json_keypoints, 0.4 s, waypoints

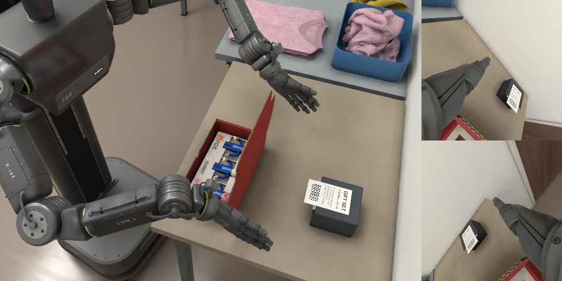R 681 -43 968, 35 90 -27, 74 -44 -50, 23, tips 46 88 62, 22 118 85, 3 129 85, -15 122 81, -33 103 72. L 622 281 967, 64 -72 -27, -54 -67 51, 25, tips 46 -88 62, 23 -120 81, 3 -129 86, -14 -119 85, -33 -103 72. Base. Camera 825 -464 1760, -34 52 -79, 84 54 0
{"right": {"points": [638.6, -151.0, 1000.0, 664.9, -33.9, 978.7, 697.1, -53.1, 957.0], "thumb": [46.4, 87.7, 62.2], "index": [21.9, 117.8, 84.9], "middle": [3.2, 129.3, 85.4], "ring": [-14.9, 122.4, 81.4], "little": [-33.4, 103.1, 71.9]}, "left": {"points": [545.1, 367.4, 999.2, 610.1, 266.3, 978.3, 634.1, 296.2, 955.7], "thumb": [46.2, -87.5, 62.3], "index": [22.5, -120.4, 81.4], "middle": [3.4, -129.0, 85.7], "ring": [-14.4, -119.3, 85.1], "little": [-33.4, -103.1, 71.7]}, "base": [0.0, 0.0, 0.000]}

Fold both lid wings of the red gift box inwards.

{"right": {"points": [629.5, -123.7, 996.3, 656.1, -6.5, 975.6, 688.6, -25.6, 954.4], "thumb": [46.7, 87.1, 62.3], "index": [22.2, 120.1, 81.5], "ring": [-15.0, 123.4, 80.7]}, "left": {"points": [546.6, 342.1, 995.2, 612.0, 240.9, 975.3, 636.7, 271.1, 953.3], "thumb": [46.2, -87.6, 62.2], "index": [22.6, -120.4, 81.3], "middle": [4.1, -129.3, 85.4], "ring": [-14.7, -121.3, 82.0], "little": [-32.7, -102.2, 72.6]}, "base": [-0.1, 0.1, 0.000]}
